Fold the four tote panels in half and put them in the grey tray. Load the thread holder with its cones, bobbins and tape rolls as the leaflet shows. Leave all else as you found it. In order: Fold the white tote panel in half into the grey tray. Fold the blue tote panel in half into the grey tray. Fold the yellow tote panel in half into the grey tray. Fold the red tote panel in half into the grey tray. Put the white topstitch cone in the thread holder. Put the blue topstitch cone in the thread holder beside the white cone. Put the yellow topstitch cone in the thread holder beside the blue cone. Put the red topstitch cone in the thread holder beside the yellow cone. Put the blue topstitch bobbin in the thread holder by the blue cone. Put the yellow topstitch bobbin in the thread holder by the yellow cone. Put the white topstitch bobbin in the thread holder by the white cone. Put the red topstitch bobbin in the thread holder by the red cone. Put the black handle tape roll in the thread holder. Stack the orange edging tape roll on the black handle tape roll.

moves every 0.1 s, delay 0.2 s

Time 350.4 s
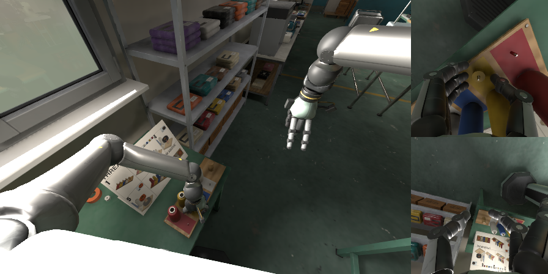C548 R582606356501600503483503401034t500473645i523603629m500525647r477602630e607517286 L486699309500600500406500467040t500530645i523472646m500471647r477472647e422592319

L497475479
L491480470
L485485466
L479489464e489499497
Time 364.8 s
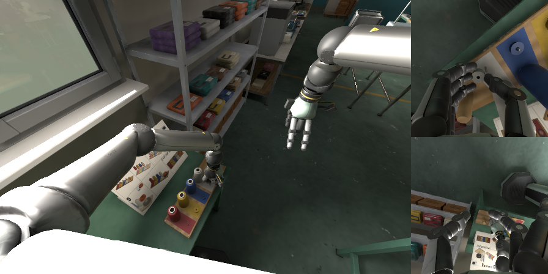C548 R582606356501600503483503401034t500473645i523603629m500525647r477602630e607517285 L508694345500600500405500467019t500517644i523487645m500480647r477488645e447586324

hold
L498499499
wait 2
L496500497
L493500495
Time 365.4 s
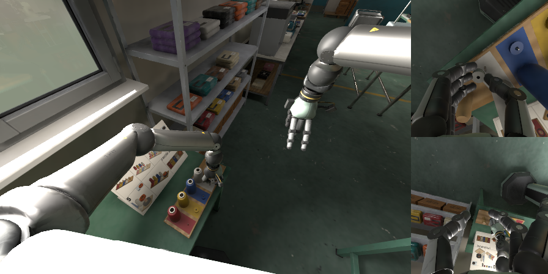C548 R582606356501600503483503401034t500473645i523603629m500525647r477602630e607517286 L507694345500600500405500467019t500517644i523487645m500480647r477488645e446586324

L492500494
L493501495
L495502496
L497502497
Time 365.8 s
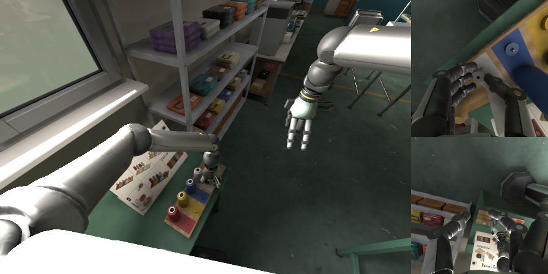C548 R582606356501600503483503401034t500473645i523603629m500525647r477602630e607517286 L505694343500600500405500467019t500517644i523487645m500480647r477488645e443587324

L498501498
hold
hold
hold
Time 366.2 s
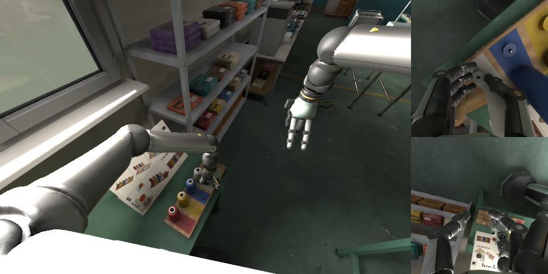C548 R582606356501600503483503401034t500473645i523603629m500525647r477602630e607517286 L504695342500600500405500467019t500517644i523487645m500480647r477488645e443587324

hold
L500500499
L500501499
L499502499
L499503499
L499503499
L499503499
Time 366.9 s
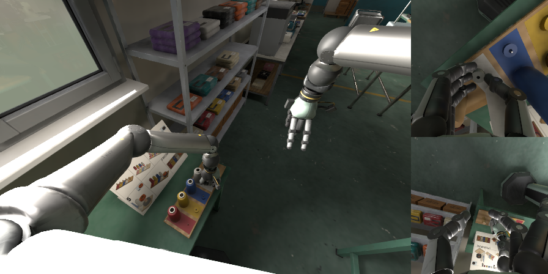C548 R582606356501600503483503401034t500473645i523603629m500525647r477602630e607517286 L504696342500600500405500467019t500517644i523487645m500480647r477488645e443588323

L499503499
L499503499
L499502499
L500502499
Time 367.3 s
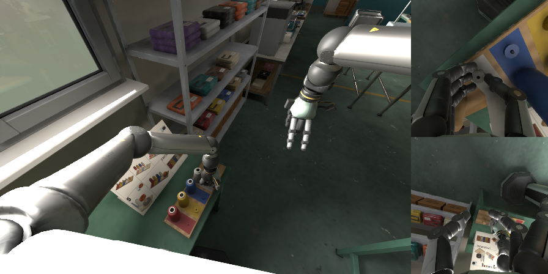C548 R582606356501600503483503401034t500473645i523603629m500525647r477602630e607517286 L504698342500600500405500467019t500517644i523487645m500480647r477488645e444589323

L500503499
L499503498
L499503498
L499503498
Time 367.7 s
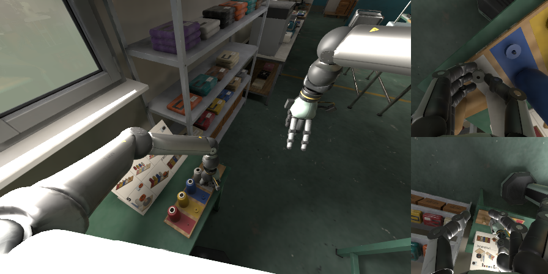C548 R582606356501600503483503401034t500473645i523603629m500525647r477602630e607517285 L504700343500600500405500467019t500517644i523487645m500480647r477488645e444590322

L500503498
L500503498
L499503498
L499498499
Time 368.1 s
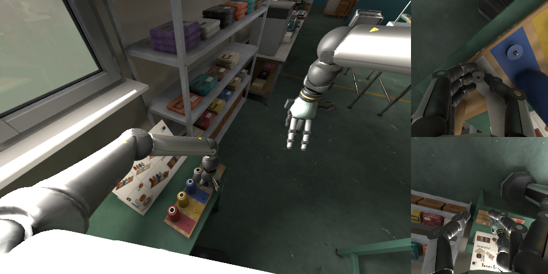C548 R582606356501600503483503401034t500473645i523603629m500525647r477602630e607517285 L504701342500600500405500467019t500517644i523487645m500480647r477488645e445590322

hold
hold
hold
hold
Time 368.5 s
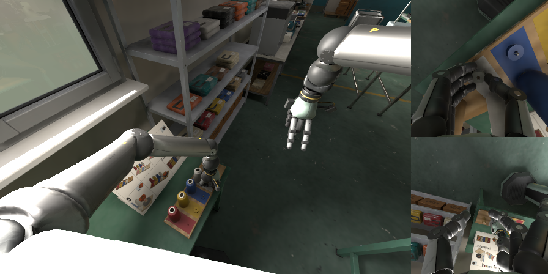C548 R582606356501600503483503401034t500473645i523603629m500525647r477602630e607517285 L504701343500600500405500467019t500517644i523487645m500480647r477488645e444590322

hold
Lt500496499m500508497
Lt500499500m500501500
Lt500501500i500499500m500499500r500499500
L499499498
Lt500501500i500498500m500499500r500498500
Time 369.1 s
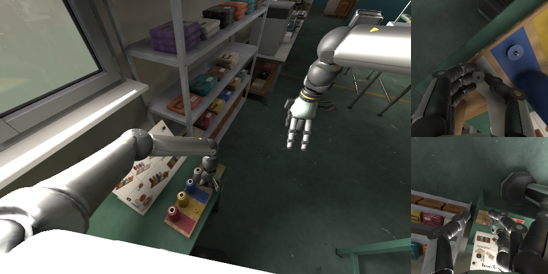C548 R582606356501600503483503401034t500473645i523603629m500525647r477602630e607517285 L504701343500600500405500467021t500518645i523487645m500479647r477488645e444590322

Lt500501500i500498500r500498500
Lt500504499i500495500m500496499r500495500
Lt500508500i500491501m500493500r500489501
Lt500509501i500489502m500493500r500488502
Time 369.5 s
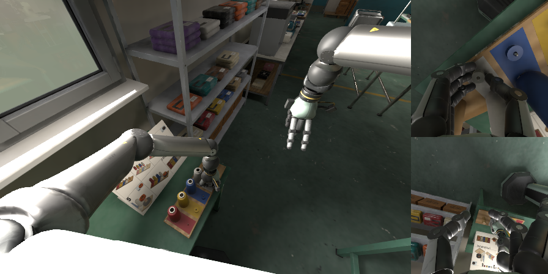C548 R582606356501600503483503401034t500473645i523603629m500525647r477602630e607517286 L504701342500600500405500467024t500520645i523484645m500478647r477486645e444590322

Lm500496500r500490501
Lt500505500i500494501m500499500r500494501
Lt500503500
hold
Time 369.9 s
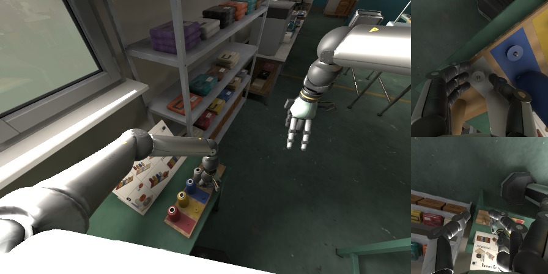C548 R582606356501600503483503401034t500473645i523603629m500525647r477602630e607517286 L504701342500600500405500467039t500528645i523473646m500472647r477473646e444590322

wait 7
L500496499
L499489499
L500481496500499500500
L502475489
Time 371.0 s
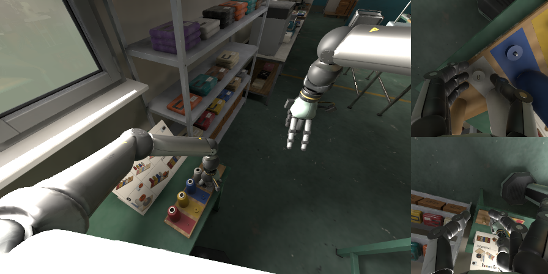C548 R582606356501600503483503401034t500473645i523603629m500525647r477602630e607517285 L504699342500600500405500467040t500529645i523472646m500472647r477473646e444589322

L500475480
L496479471
L490485465499500500500
L484490461e482500499
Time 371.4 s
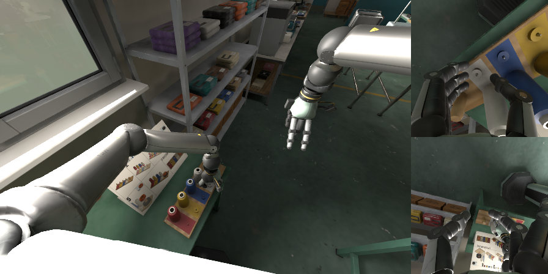C548 R582606356501600503483503401034t500473645i523603629m500525647r477602630e607517285 L504689334500600501406500467040t500529645i523472646m500472647r477473646e438586324

L480493459e481500498
L478495459
L477497458
L477498459e483501497
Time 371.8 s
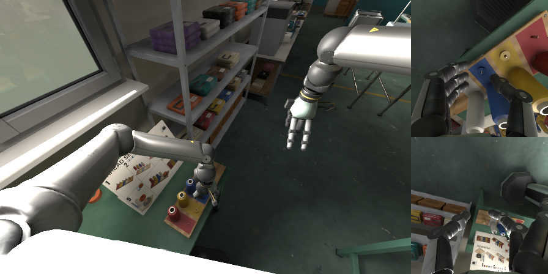C548 R582606356501600503483503401034t500473645i523603629m500525647r477602630e607517286 L496686317500600500406500467040t500529645i523472646m500472647r477473646e429587323

L476499461e488493501
L475499461
L475499462
L476500462
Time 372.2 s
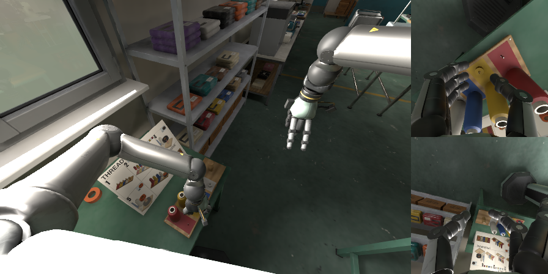C548 R582606356501600503483503401034t500473645i523603629m500525647r477602630e607517286 L486686300500600500406500467040t500529645i523472646m500472647r477473646e422586322

L475499464
L473499466e484504493
L471499470
L466500474
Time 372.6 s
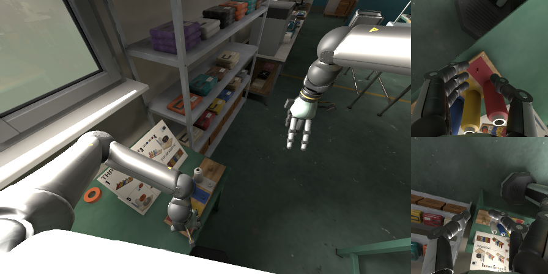C548 R582606356501600503483503401034t500473645i523603629m500525647r477602630e608517286 L475686285500600500406500467040t500529645i523472646m500472647r477473646e415590319

L460500477e456501478
L456499481e448494473
L455499484e444486469
L457500489
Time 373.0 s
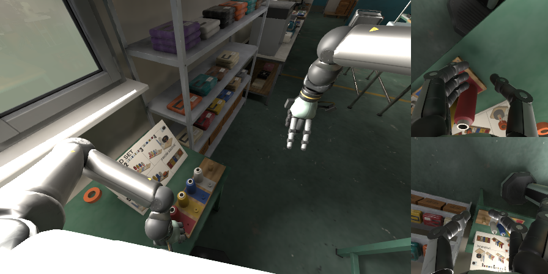C548 R582606356501600503483503401034t500473645i523603629m500525647r477602630e607517286 L458686275500600500406500467040t500529645i523472646m500472647r477473646e397589310

L457500492
L458500494
L457501496500500500500
L456502498
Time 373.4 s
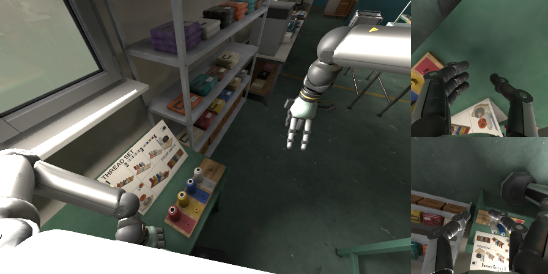C548 R582606356501600503483503401034t500473645i523603629m500525647r477602630e608517286 L439686272500600500406500467040t500529645i523472646m500472647r477473646e373579292

L455503501
L456503505
L456503508
L459503512
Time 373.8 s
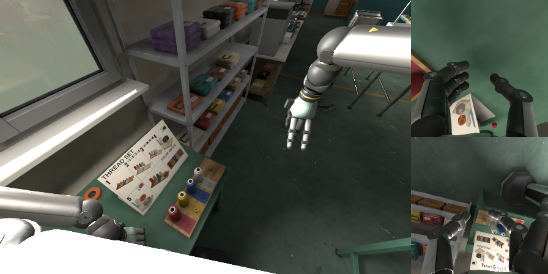C548 R582606357501600503483503401034t500473645i523603629m500525647r477602630e608517286 L420687273500600500406500467040t500529645i523472646m500472647r477473646e359566272

L461503515
L462503517
L462503519
L461504520
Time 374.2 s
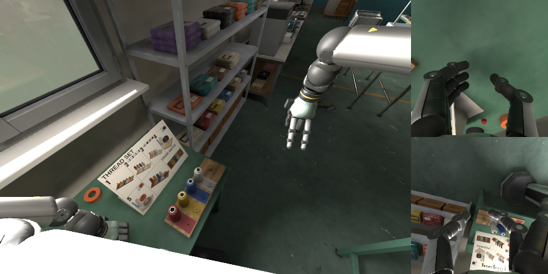C548 R582606357501600503483503401034t500473645i523603629m500525647r477602630e608518286 L402689280500600500406500467040t500529645i523472646m500472647r477473646e355558261

L461504520
L462504520
L463504521
L466505521
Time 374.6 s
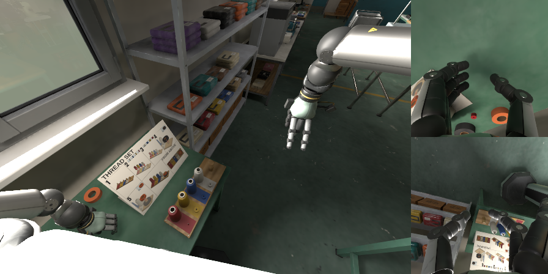C548 R582606357501600503483503401034t500473645i523603629m500525647r477602630e608518286 L384691289500600500406500467040t500529645i523472646m500472647r477473646e355556259

L470506525
L475506531
L481506538500500501500
L485507542
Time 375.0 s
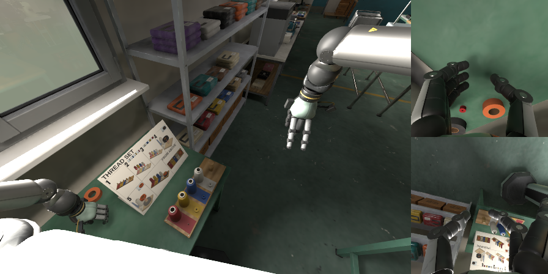C548 R582606357501600503483503401034t500473645i523603629m500525647r477602630e608517286 L371694301500600500406500467040t500529645i523472646m500472647r477473646e356558263

L490507543
L495507542e513515533
L500506541e516513536
L503505542e518513535
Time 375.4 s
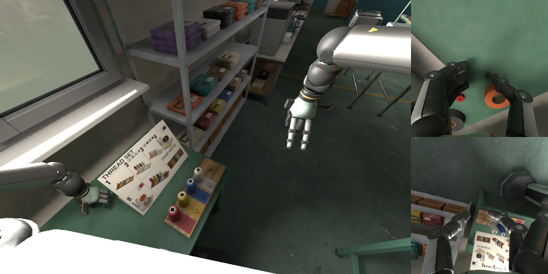C548 R582606357501600503483503401034t500473645i523603629m500525647r477602630e608517286 L366697320500600499406500467040t500529645i523472646m500472647r477473646e360564275

L505506540e519517531
L506506537e520516529
L506506531
L504506524
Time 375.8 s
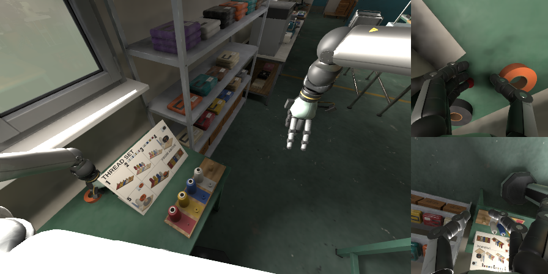C548 R582606356501600503483503401034t500473645i523603629m500525647r477602630e608517286 L367700338500600499406500467040t500529645i523472646m500472647r477473646e368571288

L503504514
L502501505
hold
hold
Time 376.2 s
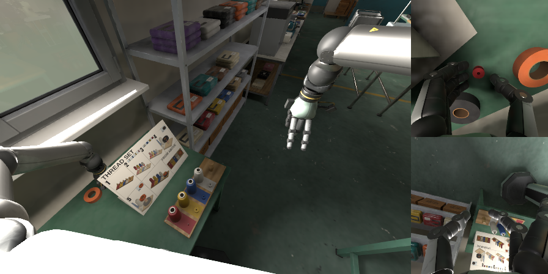C548 R582606356501600503483503401034t500473645i523603629m500525647r477602630e608517285 L369702345500600499406500467040t500529645i523472646m500472647r477473646e373574294

hold
hold
hold
L502499499
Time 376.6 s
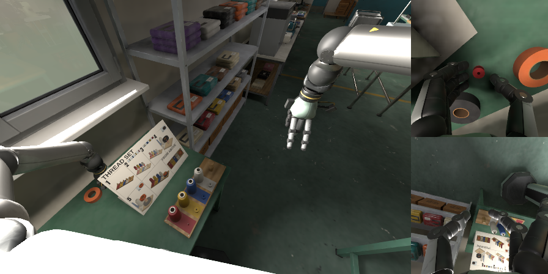C548 R582606356501600503483503401034t500473645i523603629m500525647r477602630e608517286 L369702345500600500406500467040t500529645i523472646m500472647r477473646e373574294

hold
hold
hold
hold
L500501499
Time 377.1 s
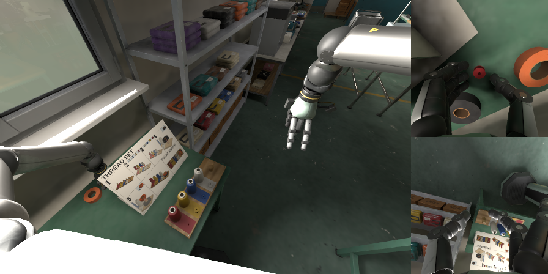C548 R582606356501600503483503401034t500473645i523603629m500525647r477602630e608517286 L369702345500600500406500467040t500529645i523472646m500472647r477473646e373574294

L500502499
L500503499501501500500
L500503499
L500502498
L501502499
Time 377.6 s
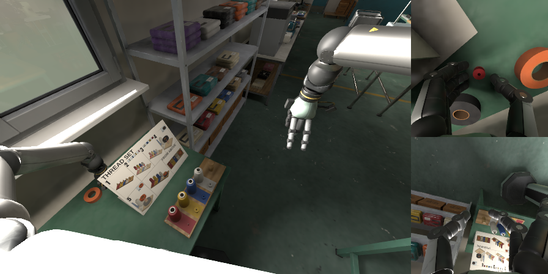C548 R582606356501600503483503401034t500473645i523603629m500525647r477602630e608517286 L369704345500600500405500467040t500529645i523472646m500472647r477473646e374575294

L501502499
L501503499
L501503499
L501503499
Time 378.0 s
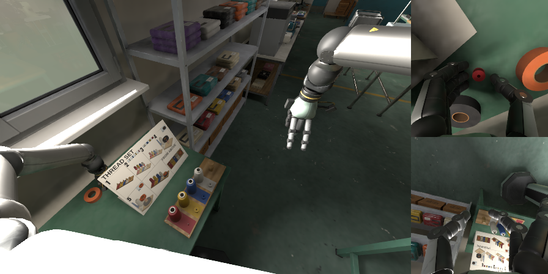C548 R582606356501600503483503401034t500473645i523603629m500525647r477602630e608517286 L368706345500600500405500467040t500529645i523472646m500472647r477473646e374576295

L501502499
L500498499r500499500
hold
hold
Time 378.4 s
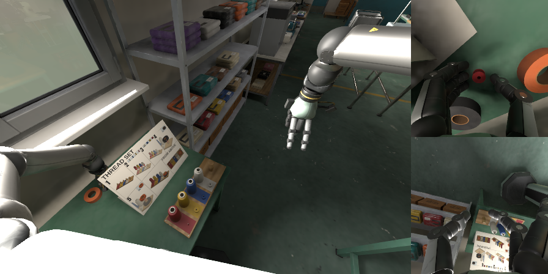C548 R582606356501600503483503401034t500473645i523603629m500525647r477602630e608517286 L368707345500600501405500467039t500529645i523472646m500472646r477473646e374577295

hold
hold
hold
L501499498t500497500i500503500m500503500r500503500
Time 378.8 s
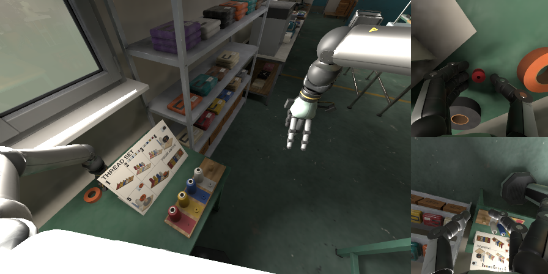C548 R582606356501600503483503401034t500473645i523603629m500525647r477602630e608517286 L368706345500600500405500467040t500529645i523472646m500472647r477472646e375577295

Lt500493500i500506500m500507500r500506500
Lt500490500i500509500m500510500r500509500
Lt500488500i500511500m500512500r500511500
Lt500498500i500501500m500501500r500501500
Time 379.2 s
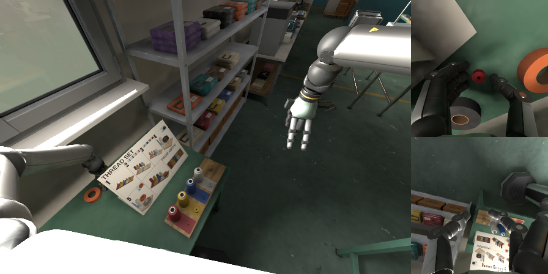C548 R582606356501600503483503401034t500473645i523603629m500525647r477602630e608517286 L369706345500600500405500467033t500526645i523476646m500475647r477476646e374577295

Lt500494498i500502499m500503499r500502499
Lt500491497i500503499m500505498r500503499
Lt500489496i500505499m500507498r500505499
Li500504499m500508498r500504499
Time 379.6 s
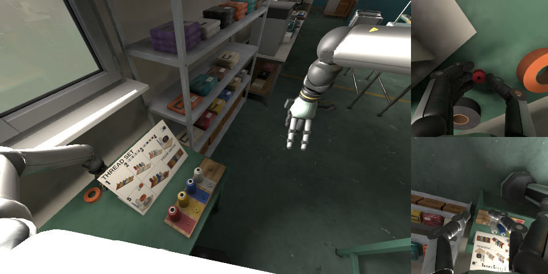C548 R582606356501600503483503401034t500473645i523603629m500525647r477602630e608517286 L368706345500600500405500467022t500520645i523481646m500479647r477481646e374577295

Lt500491497i500504499m500510497r500504499
Lm500511497
hold
hold
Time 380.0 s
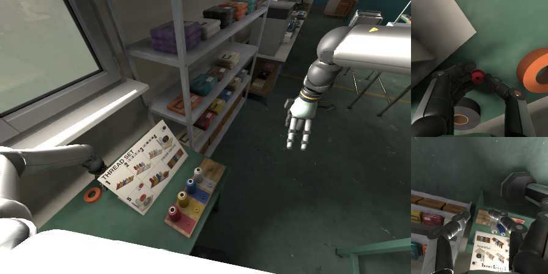C548 R582606356501600503483503401034t500473645i523603629m500525647r477602630e608517286 L368706345500600500406500467020t500516644i523486645m500479647r477486645e374577295

L501492498
L501485495
L499483485
L498485474499500500500
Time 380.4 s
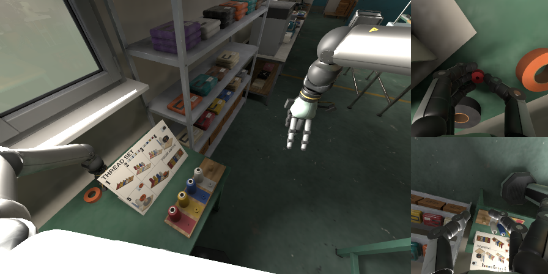C548 R582606356501600503483503401034t500473645i523603629m500525647r477602630e608517286 L369703344500600500405500467019t500516644i523487645m500479647r477487645e372574293

L497487465i500501500m500513496r500501500
L496489460
L496491457
L498493459
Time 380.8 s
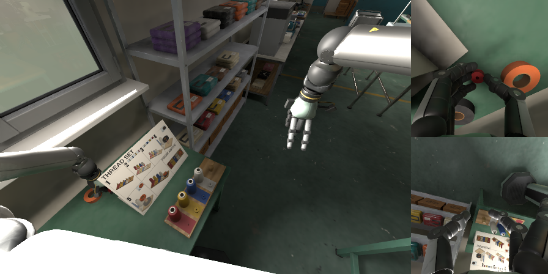C548 R582606356501600503483503401034t500473645i523603629m500525647r477602630e608517286 L367698330500600500405499467019t500516644i523488645m500479647r477488645e364568282

L501493459
L506493459
L511492460
L514492458
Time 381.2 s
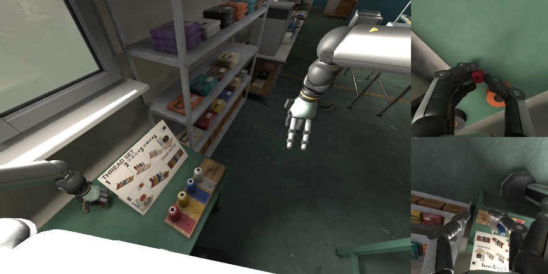C548 R582606357501600503483503401034t500473645i523603629m500525647r477602630e608517286 L367696313500600500405500467019t500516644i523488645m500479647r477488645e358562270

L519492461
L524493464
L528493472
L531494477
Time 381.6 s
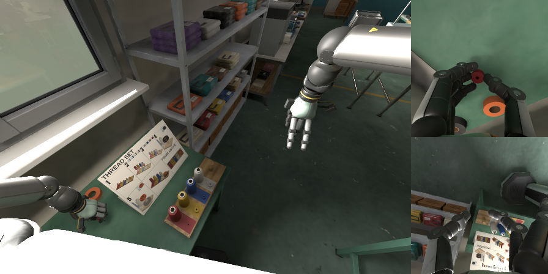C548 R582606357501600503483503401034t500473645i523603629m500525647r477602630e608517286 L375693296499600500405499468019t500516644i523488645m500479647r477488645e355557261

L535494479
L537494479
L537495480
L538495481
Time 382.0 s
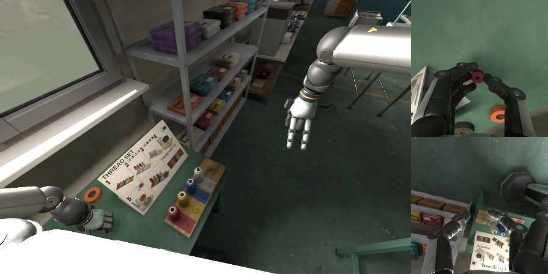C548 R582606357501600503483503401034t500473645i523603629m500525647r477602630e608517286 L389690287499600500405499468019t500516644i523488645m500479647r477488645e355556260

L538495481
L538496482
L538496483
L538497484e507516523
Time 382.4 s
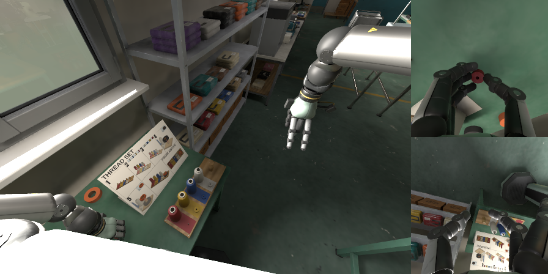C548 R582606357501600503483503401034t500473645i523603629m500525647r477602630e608517286 L406689279499600500405499468019t500516644i523488645m500479647r477488645e356560264

L539497487
L541497491
L543498492
L543498496t500493498m500514495
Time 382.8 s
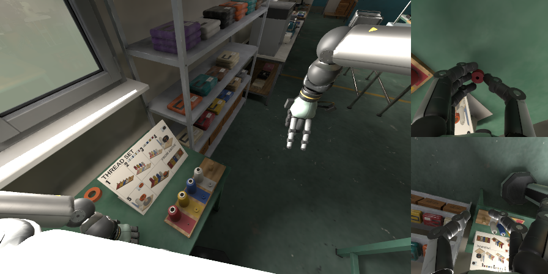C548 R582606357501600503483503401034t500473645i523603629m500525647r477602630e608517286 L423688273500600500405500468019t500516644i523488645m500479647r477488645e361569275

L543498498
L542499500
L541499503e544527543
L540499505500499500500e549523540
